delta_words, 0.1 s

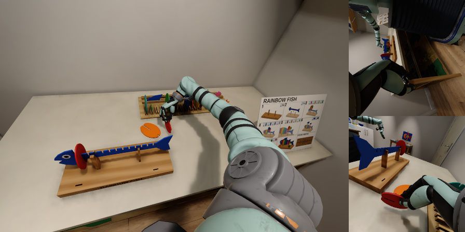R 26 497 477, 5 88 -48, -98 -6 -21, 1, tips 12 31 105, 18 43 106, 4 46 105. L -542 474 -292, -35 84 41, -75 1 -66, 10, tips 13 -28 104, 18 -51 105, 3 -51 105. Base. Head -45 37. Camera 1326, 9 69 72, 99 -13 0

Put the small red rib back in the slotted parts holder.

R left 3 up 18 away 5 tipaway 2 close 1t501506498i500500500m500498499 L right 0 open 1t500500500i500500500m500500500 B500500500 E500500
